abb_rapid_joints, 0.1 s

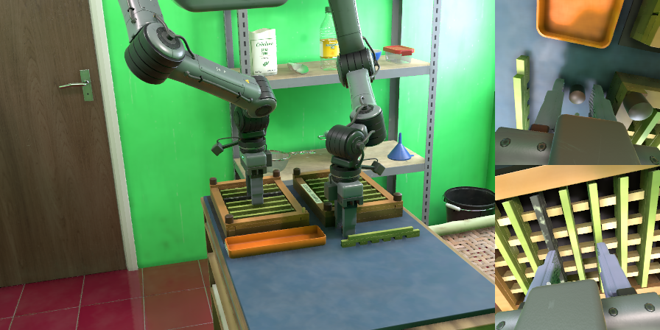R joints 53 -1 -127 97 -59 -41 100, 138 6 61, 0 0 -100, 100 -1 0, 50. L joints -8 15 -18 90 -45 -73 -26, 318 181 26, 0 0 -100, -100 0 0, 35. Torso joints 693. Base. Camera 1414 -254 594, -93 18 -33, 21 98 -5
T_ROB_R: MoveAbsJ [53.1,-1.4,-126.6,97.3,-59.4,-40.9,100.0], vmax, fine, tool0;
T_ROB_R: g_MoveTo 49.8;
T_ROB_L: MoveAbsJ [-7.6,15.3,-18.1,90.2,-45.3,-73.1,-25.6], vmax, fine, tool0;
T_ROB_L: g_MoveTo 35.0;
Set_torso [693.3];
Set_base [0.0,0.0,0.0];

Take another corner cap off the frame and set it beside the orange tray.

T_ROB_R: MoveAbsJ [52.5,-1.6,-127.2,95.8,-58.1,-40.7,98.7], vmax, fine, tool0;
T_ROB_L: MoveAbsJ [-7.9,15.3,-17.9,90.5,-45.5,-73.3,-25.5], vmax, fine, tool0;
Set_torso [692.3];
Set_base [0.1,-0.1,0.0];
